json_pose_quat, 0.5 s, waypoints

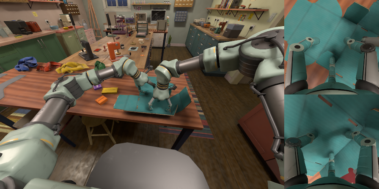R 499 -35 17, -1 0 -100, -100 -6 1, 80, tips 0 -48 147, 42 24 146, -42 24 147. L 628 32 57, 32 -53 -78, -53 -79 31, 73, tips 0 44 147, 38 -22 147, -40 -21 147. Base. Camera 104 12 468, 73 11 -68, 14 -99 0
{"right": {"position": [0.499, -0.035, 0.017], "rotation": [0.002, 0.729, -0.685, -0.004], "gripper": 0.080, "thumb": [0.000, -0.048, 0.147], "index": [0.042, 0.024, 0.146], "middle": [-0.042, 0.024, 0.147]}, "left": {"position": [0.628, 0.032, 0.057], "rotation": [0.230, 0.915, -0.232, 0.236], "gripper": 0.073, "thumb": [0.000, 0.044, 0.147], "index": [0.038, -0.022, 0.147], "middle": [-0.040, -0.021, 0.147]}, "base": [0.000, 0.000, 0.000]}

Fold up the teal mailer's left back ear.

{"right": {"position": [0.498, -0.036, 0.000], "rotation": [0.003, 0.727, -0.687, -0.001], "gripper": 0.084, "thumb": [0.000, -0.050, 0.147], "index": [0.037, 0.026, 0.148], "middle": [-0.051, 0.025, 0.148]}, "left": {"position": [0.629, 0.048, 0.080], "rotation": [0.230, 0.914, -0.234, 0.237], "gripper": 0.074, "thumb": [0.000, 0.044, 0.146], "middle": [-0.041, -0.024, 0.147]}}
